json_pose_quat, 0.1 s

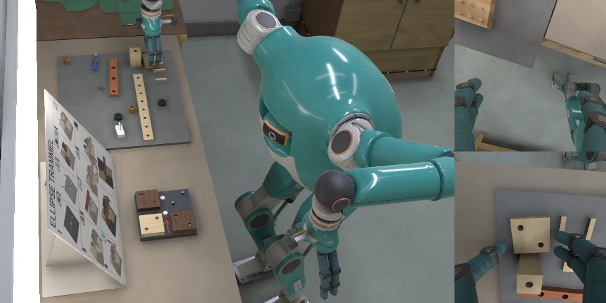R 303 -505 48, 0 0 -100, 15 99 0, 65, tips 0 -42 146, 12 41 147, -12 41 147. L 353 463 238, 0 0 -100, 0 -100 0, 126, tips 0 75 145, 12 -74 147, -12 -74 147. Base. Camera 929 986 1339, -37 -57 -73, -89 46 9
{"right": {"position": [0.303, -0.505, 0.048], "rotation": [0.000, -0.077, -0.997, 0.001], "gripper": 0.065, "thumb": [0.000, -0.042, 0.146], "index": [0.012, 0.041, 0.147], "middle": [-0.012, 0.041, 0.147]}, "left": {"position": [0.353, 0.463, 0.238], "rotation": [0.000, -1.000, 0.000, 0.000], "gripper": 0.126, "thumb": [0.000, 0.075, 0.145], "index": [0.012, -0.074, 0.147], "middle": [-0.012, -0.074, 0.147]}, "base": [0.000, 0.000, 0.000]}

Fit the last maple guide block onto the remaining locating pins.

{"right": {"position": [0.303, -0.505, 0.042], "gripper": 0.066}}
